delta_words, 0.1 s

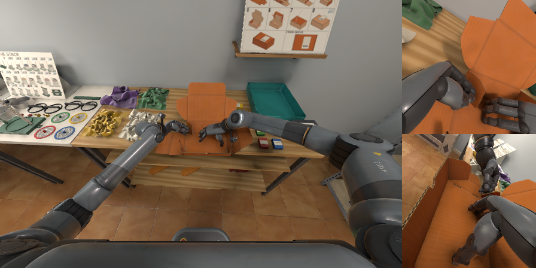R 57 582 435, -2 100 2, -94 -3 33, 96, tips 17 -11 122, 29 106 123, 6 107 124, -18 107 121. L -77 542 486, 89 46 1, 20 -35 -92, 0, tips 16 -41 123, 24 -52 125, 6 -50 124, -13 -52 121. Base. Head 0 50. Camera 1398, 0 77 64, 100 0 0

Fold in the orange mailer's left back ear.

R right 5 down 14 near 3 tipnear 1 tipright 2 close 10t501504501i500500500m500483502r500499500 L left 37 up 7 away 1 tipaway 0 open 3t500508502i501492502m500490502r499490502 B500500500
